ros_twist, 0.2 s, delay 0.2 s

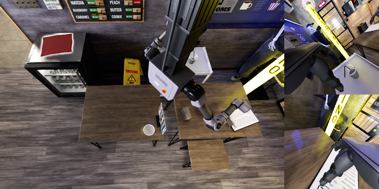R 518 -532 862, 8 18 -98, 97 -23 3, 96, tips 15 -12 123, 26 105 124, 5 106 125, -16 106 122, -40 102 103. L 579 301 1084, 27 -26 -93, -66 66 -37, 96, tips 15 13 123, 26 -105 125, 5 -106 126, -16 -107 122, -40 -102 103. Base. Camera -570 -330 2200, 30 33 -90, 76 -65 2

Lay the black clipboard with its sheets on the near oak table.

right_twist: {linear: {x: 0.000, y: 0.000, z: 0.000}, angular: {x: 0.00, y: 0.00, z: 0.00}}
right_gripper: {position: 0.096}
right_thumb: {thumb_x: 0.000, thumb_y: 0.000, thumb_z: 0.000}
right_index: {index_x: 0.000, index_y: 0.000, index_z: 0.000}
right_middle: {middle_x: 0.000, middle_y: 0.000, middle_z: 0.000}
right_ring: {ring_x: 0.000, ring_y: 0.000, ring_z: 0.000}
right_little: {little_x: 0.000, little_y: 0.000, little_z: 0.000}
left_twist: {linear: {x: 0.000, y: 0.000, z: 0.000}, angular: {x: 0.00, y: 0.00, z: 0.00}}
left_gripper: {position: 0.096}
left_thumb: {thumb_x: 0.000, thumb_y: 0.000, thumb_z: 0.000}
left_index: {index_x: 0.000, index_y: 0.000, index_z: 0.000}
left_middle: {middle_x: 0.000, middle_y: 0.000, middle_z: 0.000}
left_ring: {ring_x: 0.000, ring_y: 0.000, ring_z: 0.000}
left_little: {little_x: 0.000, little_y: 0.000, little_z: 0.000}
cmd_vel: {linear: {x: 0.005, y: -0.045}, angular: {z: 0.18}}
